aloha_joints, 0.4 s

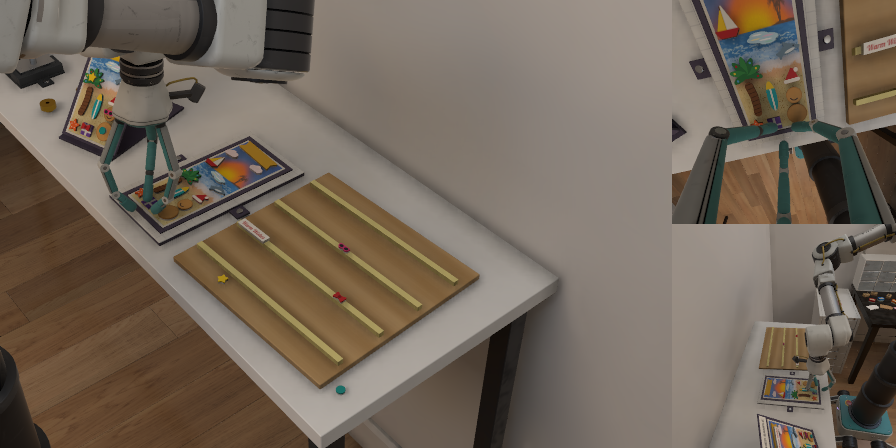R joints 67 0 -113 94 72 -72 -131, 345 152 29, -15 -5 -99, -62 -78 13, 25, tips 0 -18 199, 17 10 199, -17 9 199. Torso joints 531. Base. Camera -70 -912 925, 45 62 -65, 81 -59 0
[1.161, 0.007, -1.964, 1.646, 1.265, -1.261, -2.283, 0.14, 0.000, -0.018, 0.199, 0.017, 0.010, 0.199, -0.017, 0.009, 0.199, 0.531, 0.000, 0.000, 0.000]

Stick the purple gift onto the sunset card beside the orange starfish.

[1.157, -0.022, -1.960, 1.640, 1.269, -1.274, -2.262, 0.15, 0.000, -0.020, 0.200, 0.017, 0.010, 0.199, -0.016, 0.009, 0.200, 0.531, 0.000, 0.000, 0.000]
